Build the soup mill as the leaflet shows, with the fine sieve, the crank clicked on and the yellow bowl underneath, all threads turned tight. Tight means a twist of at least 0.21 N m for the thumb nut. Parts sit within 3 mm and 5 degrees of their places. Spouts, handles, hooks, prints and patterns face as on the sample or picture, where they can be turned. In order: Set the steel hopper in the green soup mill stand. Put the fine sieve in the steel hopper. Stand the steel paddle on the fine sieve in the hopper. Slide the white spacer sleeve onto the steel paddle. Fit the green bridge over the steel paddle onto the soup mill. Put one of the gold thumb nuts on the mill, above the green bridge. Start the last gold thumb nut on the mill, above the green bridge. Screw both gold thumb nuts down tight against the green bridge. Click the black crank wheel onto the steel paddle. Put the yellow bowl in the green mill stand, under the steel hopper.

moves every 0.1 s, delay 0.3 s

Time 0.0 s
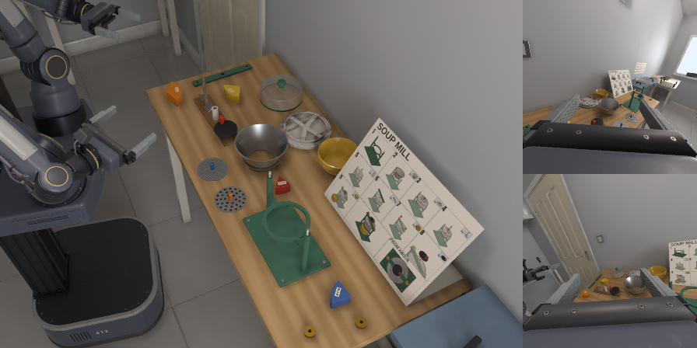C550 R429702459555507583581520445110e341656444 L404715576593507463464492407110e312656557

hold
B502498500
B506491501
B511482502
B517473503
B523465504
B528457504
B532451505
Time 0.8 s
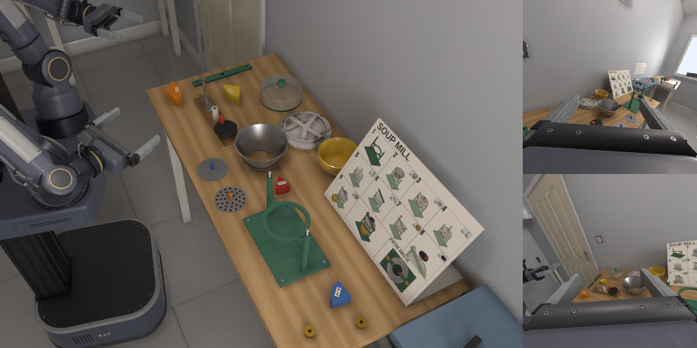C550 R434702455554507584581520445110e347656439 L408715572593507464464492407110e317656551

B535447506
B538444506
B539441506
B540438506
B539440507
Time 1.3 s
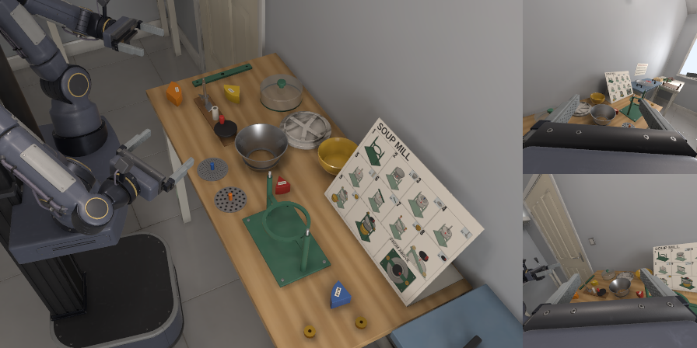C550 R457702436553507585582520447110e370656419 L429715552594507465466492406110e338656531

B538442506
B535448506
B532452505
B528458504
B523465503
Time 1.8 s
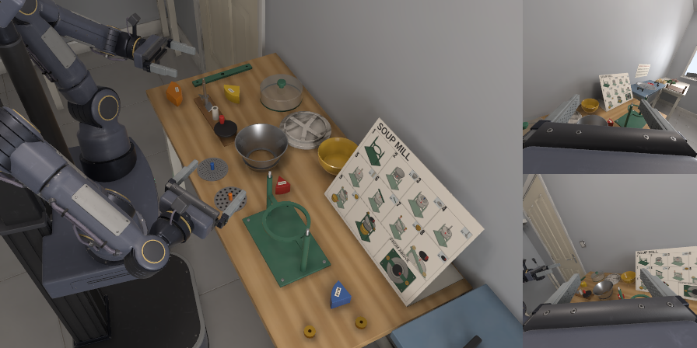C550 R483702415551507586583521449110e393656399 L453715531594507467468492406110e359656510

B517474503
B511482502
B506491501
hold
hold
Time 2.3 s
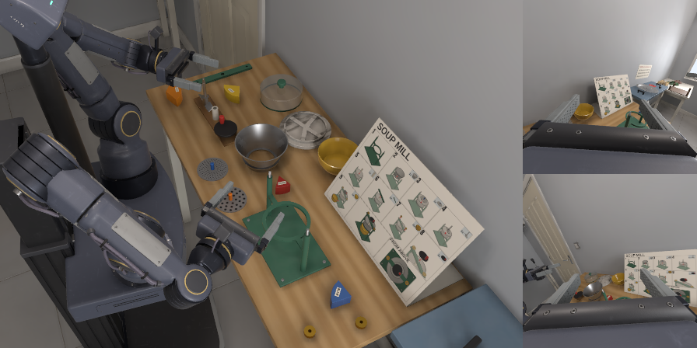C550 R501702402550507586584520450110e413656382 L469715517595507469469492405110e378656493

hold
hold
hold
hold
hold
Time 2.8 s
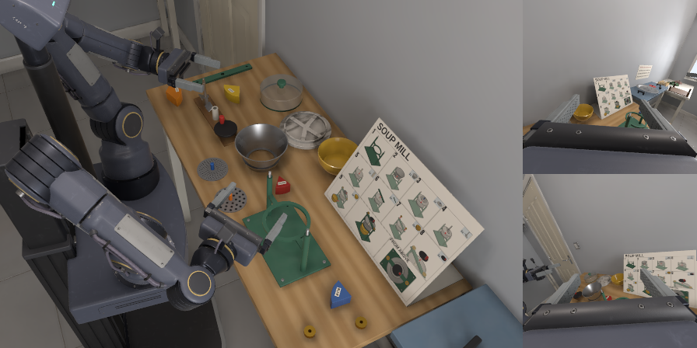C550 R501702402550507586584520450110e414656382 L469715517595507468469492405110e379656492

hold
L502502503500499501500
L506507508501498503500
L510512514502496505500
L514518520503494507500e514496516
L517524525503493510500e518495520
L520531531503492512500e521496527
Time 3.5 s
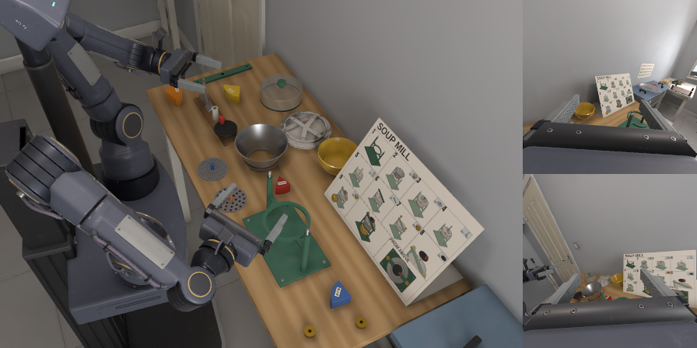C550 R501702401550507586584520450110e414656382 L471718520595511471472492404110e380656495

L522536534503491513500e521498533
L522541536504490515500e522501537
L521544536503489516500e521504540
L520548535502489517500
L518552533500490518500
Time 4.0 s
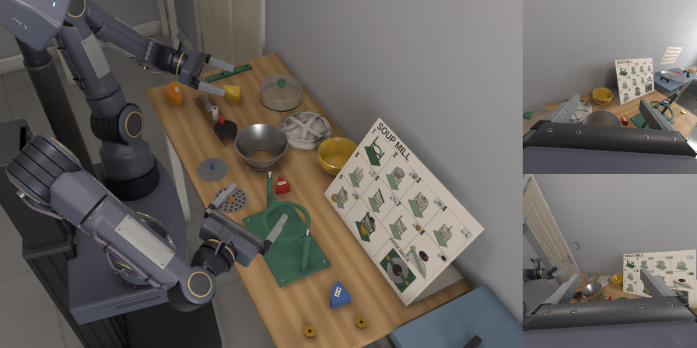C550 R501702402550507586584520450110e414656382 L482734535594532486487494401110e391654510

L516552528499490518500e516518551
L513551523497490518500e512523553
L509547518495491517500e506528551
L507544511493493516500e503532549
L504540506491493516500e499537547
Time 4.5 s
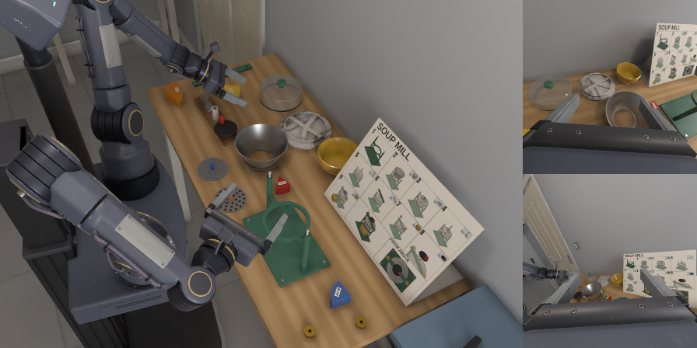C550 R501702402550507586584520450110e414656382 L491757549582557500505493400110e399659530

L501533500489494515500e495538542
L499526496488496513500e491538537
L497520492487497511500e489539533
L497513492487498510500e488537528
L496507492488499508500e487535522
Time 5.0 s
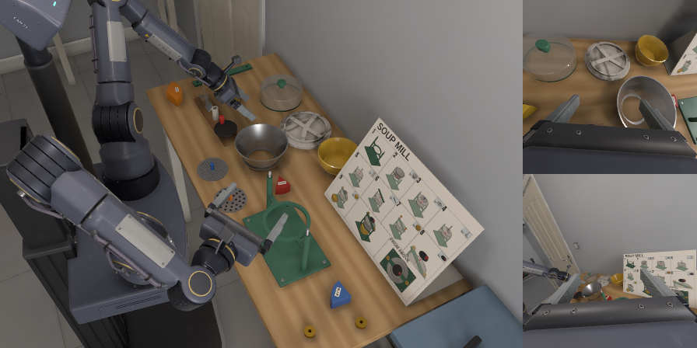C550 R501702402550507586584520450110e414656382 L494779553562578497521480404110e399680559

L496503491488500506500e487533518
L495500492490500504500e488528514
L496498494492501503500e491522510
L497498495493501502500e493517507
L498499497496500501500e496510504
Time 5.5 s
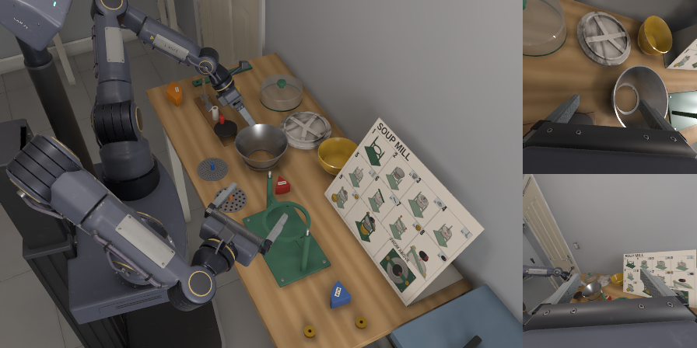C550 R501702402550507586584520450110e414656382 L492783549551583481526463411110e393697570

L499499498
hold
hold
hold
hold
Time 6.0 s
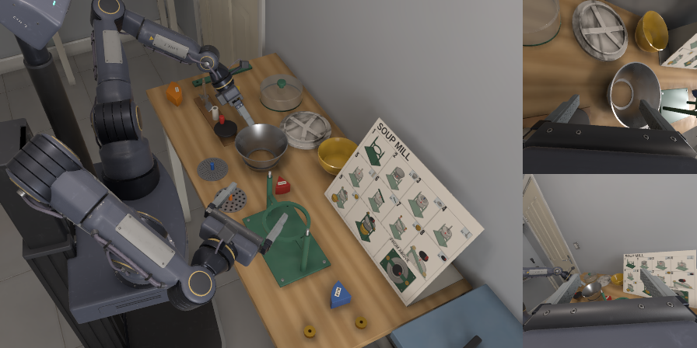C550 R501702402550507586584520450110e414655382 L491783548550583475527458413110e391702572

hold
L499499500
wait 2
L500499499
hold
L499499499500500500460
L500500499500500500460
L500501499500500500460
L503505497
L505510496
L509515494500501500460
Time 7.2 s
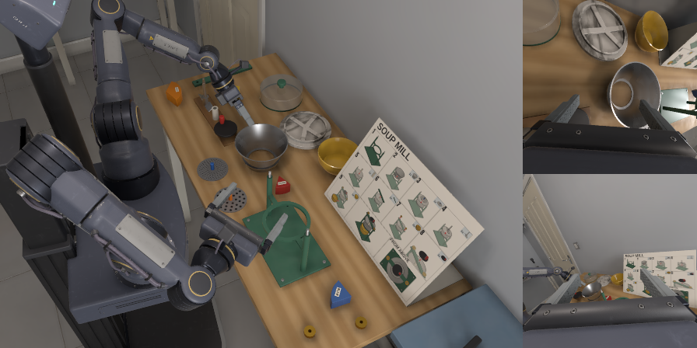C550 R501702402550507586584520450110e414656382 L491783548550583475527458413110e391702572

L512518493500501500464
L512519493
L510517494
L507513495
L505508497500499500500
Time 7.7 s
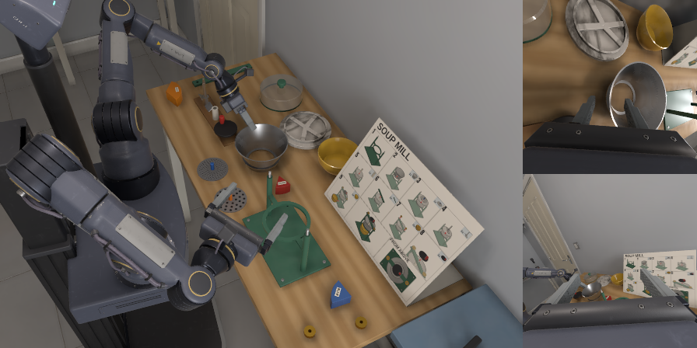C550 R501702402550507586584520450110e414656382 L496791545549583474526458413046e399706574

L502504498
hold
hold
hold
hold
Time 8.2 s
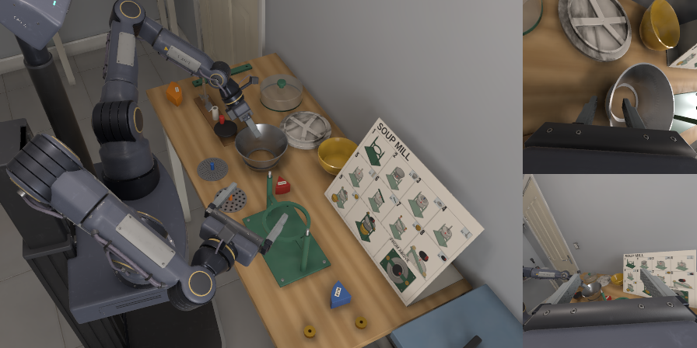C550 R501702402550507586584520450110e414656382 L498795543549583475527458413046e404708575

L500500500500500500460
L500500500500500500460
L500499499500500500460
L499499499500500500461
hold
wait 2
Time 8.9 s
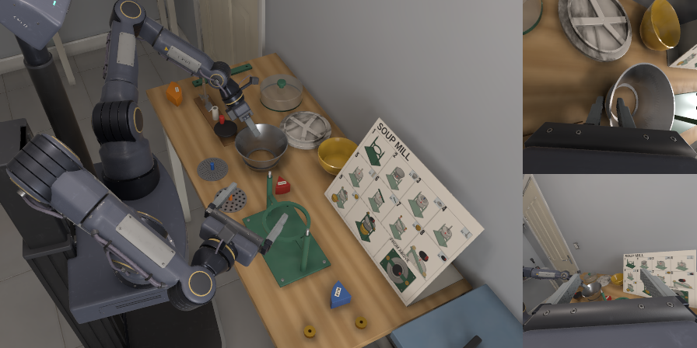C550 R501702402550507586584520450110e414656382 L498795544549583475527458413010e404708575

hold
L499500500
L499499500
L500496499501501500500
L502490497
L506482494501502499500
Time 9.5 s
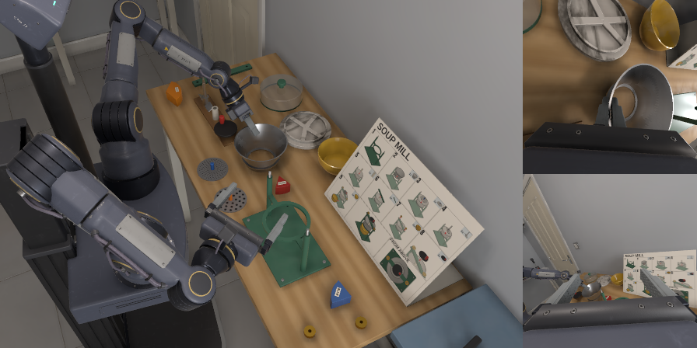C550 R501702402550507586584520450110e414656382 L498795543549583474527457414004e403708575

L511472490500504499500
L517464485499506500500
L523459480499507500500
L527458475499509499500
L530460471499510499500
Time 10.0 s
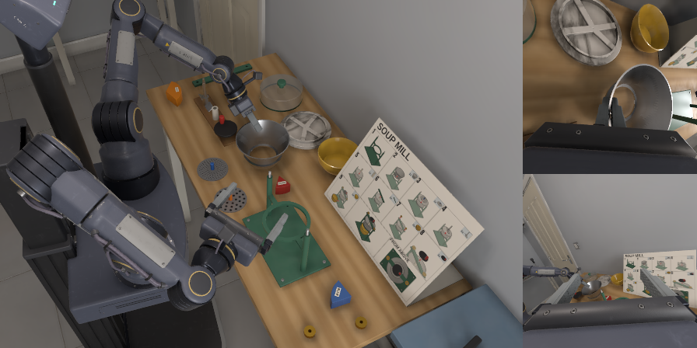C550 R501702402550507586584520450110e414656382 L502787541548584473523459412004e405705574

L532464468499510499500
L535466464499511499500
L535470462500512500500
L534474460500513500500
L533478457499513499500
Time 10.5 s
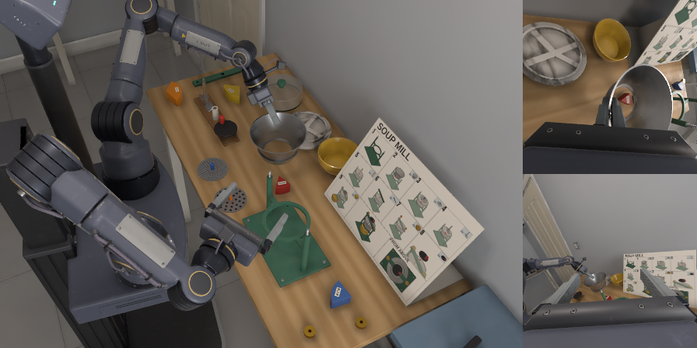C550 R501702402550507586584520450110e414656382 L518766525542583464506458409004e421702571

L530483454499514499500
L527487451499515499500
L523492449499516500500
L517495446499517500500
L510499444499518500500
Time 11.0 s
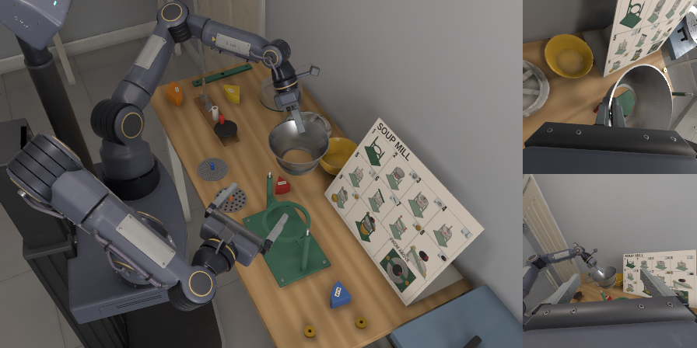C550 R501702402550507586584520450110e414656382 L535756503532584455484458411004e446705563

L502501444499518499500
L494503447499517499500
L488503450500516500500
L484504457500514500500
L484503468499511500500
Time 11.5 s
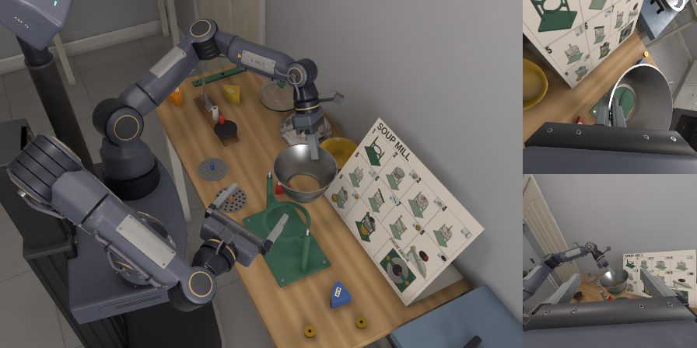C550 R501702402550507586584520450110e414656382 L539756475517583447457458420004e464710550

L486502478499508500500
L490500487499504500500
L493499493499502500500
L496499497499501501500
hold
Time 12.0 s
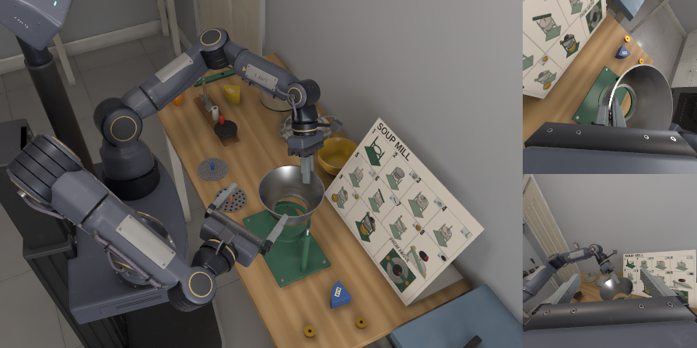C550 R501702401550507586584520450110e414656382 L532758459507584446443459429004e470712544

hold
hold
hold
hold
L498498500
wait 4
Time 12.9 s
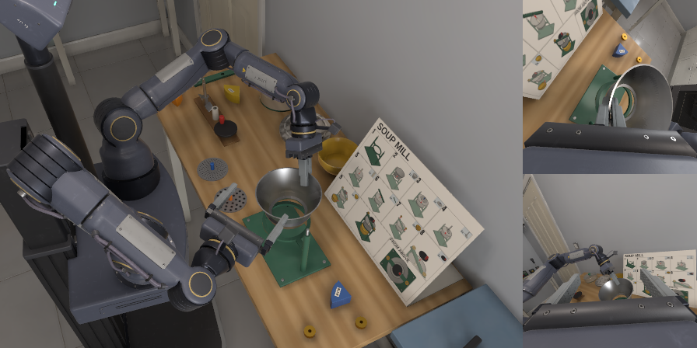C550 R501703402550507586584520450110e414656382 L532759458506583445443458430004e470712544

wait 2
L499500501
L498501501
L498504500500500500500
L498507499501500500500
L498511499502500500500
L498513499
L498512499501500501500
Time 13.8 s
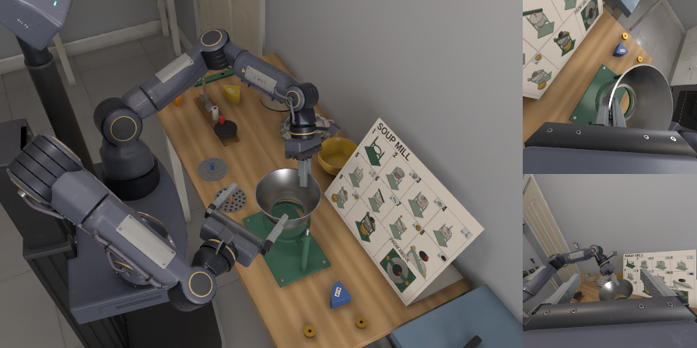C550 R501702402550507586584520450110e414656382 L531761458507584446443459429004e470712544

L498510500
L498506499500500500500
L498504499
L497502499
L497503499
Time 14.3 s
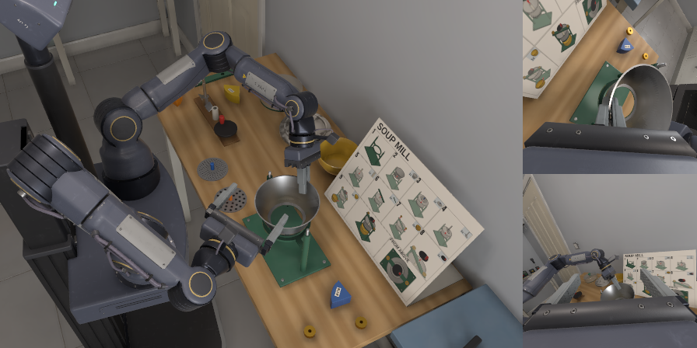C550 R501703402550507586584520450110e414656382 L531767458506585448443461428004e471714543

L498503499499500501500
L499504500498500502500
L499505501497500502500
L499506501497500502500
L500505501497500502500
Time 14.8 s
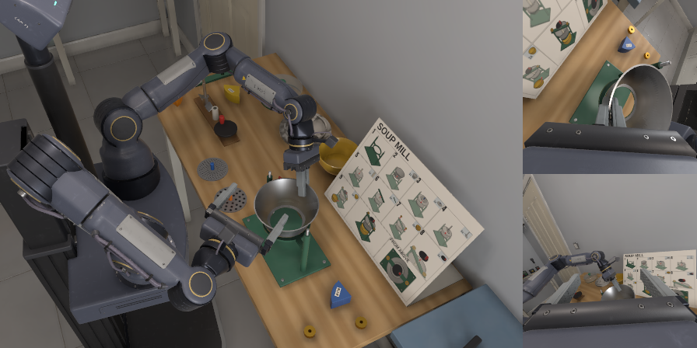C550 R501702402550507586584520450110e414656382 L531769458506585448443460428004e472715543

L500505501
L500504501
L499503501499500501500
L499501501
L499500501
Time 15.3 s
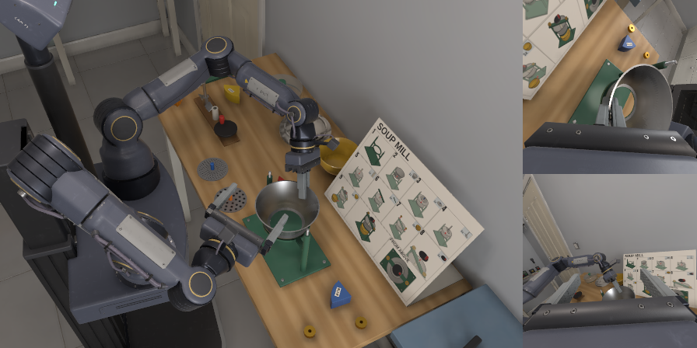C550 R501702402550507586584520450110e414656382 L531772458504584445444457430004e472719544

L499499500
hold
hold
hold
L499500500500500500534
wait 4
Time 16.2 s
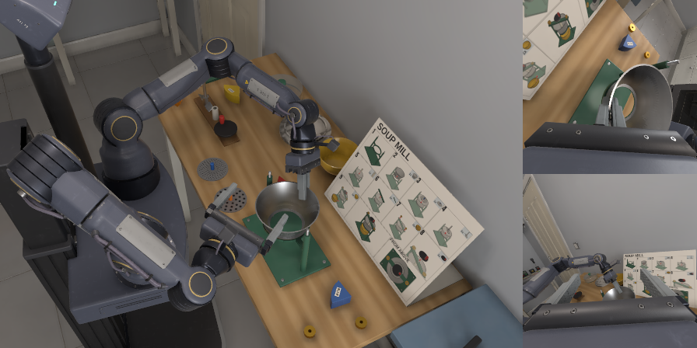C550 R501702402550507586584520450110e414656382 L531773458504583445444456430004e472719544

hold
hold
L499498501
L499496502
L499491505
L498486509
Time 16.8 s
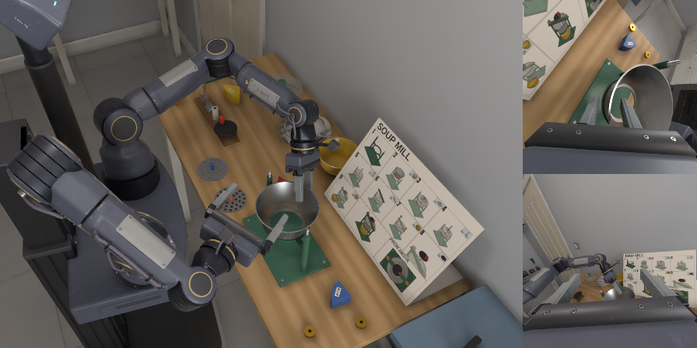C550 R501703402550507586584520450110e414656382 L531773458504583445444456430038e472719544

L496480516501500500500
L493478522502500500500e487491512
L488479531504498499500
L482484537505497499500
L474492542508496500500
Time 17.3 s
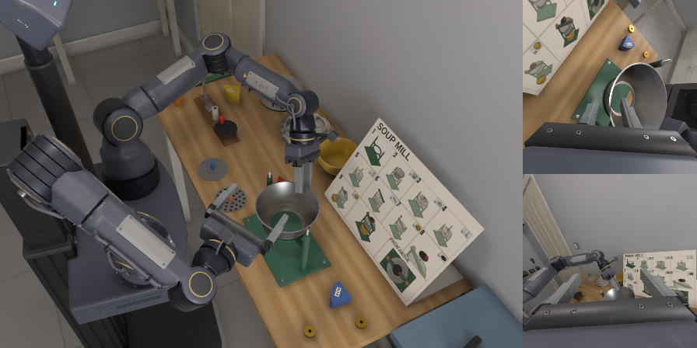C550 R501703401550507586584520450110e414656382 L530766464504584446444457429038e469716547

L467501543509496500500
L462509542510496500500
L459514539509496500500
L455519535510495501500
L454522532509495501500
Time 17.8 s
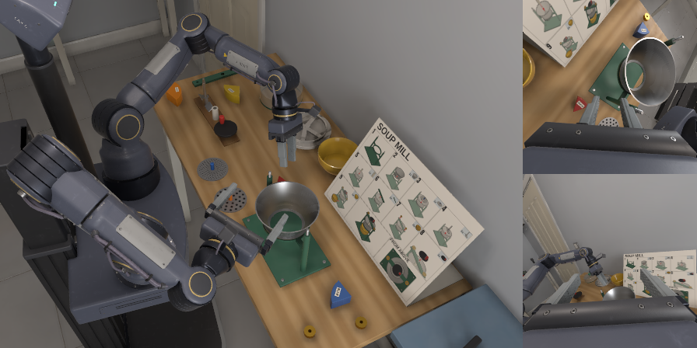C550 R501702402550507586584520450110e414656382 L517763485508590458449468420038e452706559

L454524528509496501500
L452526527509496501500e463487508
L452526524509496501500
L451527524509496501500
L453526522509496501500
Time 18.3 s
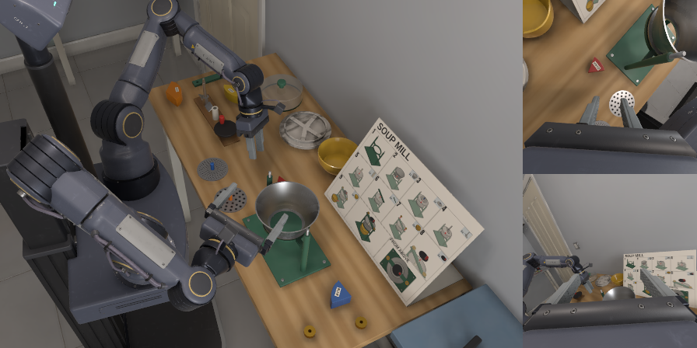C550 R501702402550507586584520450110e414656382 L494775501510596474456481412038e431697566

L455525520509496501500
L458523517508496501500
L464519515507496501500e485492497
L472514511506497501500
L481509508504498501500
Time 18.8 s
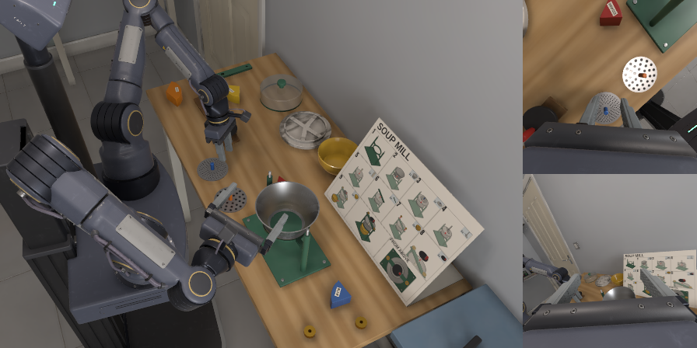C550 R501702402550507586584520450110e414656382 L471788513511599489463494407038e417689565

L489505504
L494502502
L497501501501500500500
hold
hold
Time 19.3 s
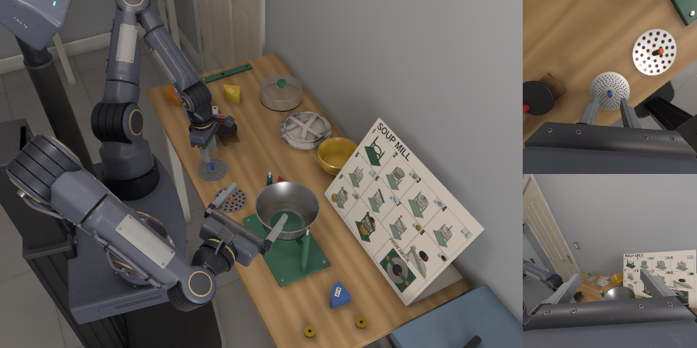C550 R501702402550507586584520450110e414656382 L462793517510599495466499406038e413688564

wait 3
L500500499
hold
hold
L500499500
hold
